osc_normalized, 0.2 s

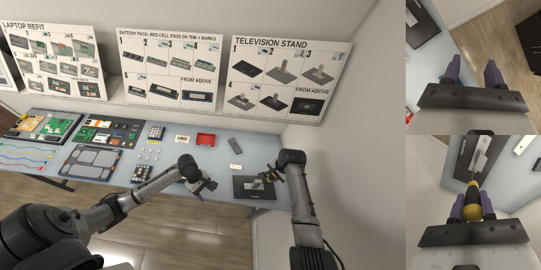R 624 -43 202, 0 0 -100, 31 95 0, 29. L 360 155 182, -5 -57 -82, -100 9 0, 50. Base. Head 40 56. Camera 215 46 912, 43 36 -83, 64 -77 0

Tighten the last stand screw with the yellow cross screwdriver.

[-0.001, 0.003, -0.001, -0.006, 0.005, 0.684, 0.99, 0.000, 0.000, 0.000, 0.000, 0.000, 0.000, -0.05, 0.000, 0.000, 0.000, 0.000, 0.000]
